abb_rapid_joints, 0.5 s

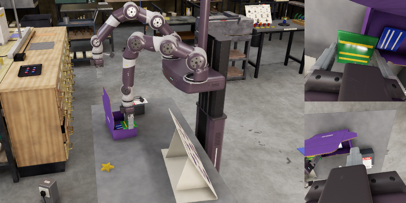R joints 7 38 16 82 0 44 -11, 520 -245 318, 0 0 -100, 6 -100 0, 0. L joints -24 65 7 101 -5 6 32, 402 37 116, 1 1 -100, 5 -100 -1, 85. Torso joints 900. Base. Camera 693 1549 1026, -25 -86 -45, -96 28 -1
T_ROB_R: MoveAbsJ [6.9,38.2,15.9,81.7,0.2,44.0,-10.8], vmax, fine, tool0;
T_ROB_R: g_MoveTo 0.0;
T_ROB_L: MoveAbsJ [-24.2,65.4,6.8,101.4,-4.5,6.1,31.5], vmax, fine, tool0;
T_ROB_L: g_MoveTo 84.6;
Set_torso [900.3];
Set_base [0.0,0.0,0.0];

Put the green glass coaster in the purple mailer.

T_ROB_L: MoveAbsJ [-36.5,73.4,1.5,84.8,-1.0,19.8,40.2], vmax, fine, tool0;
T_ROB_L: g_MoveTo 74.6;
Set_base [0.1,0.0,0.0];
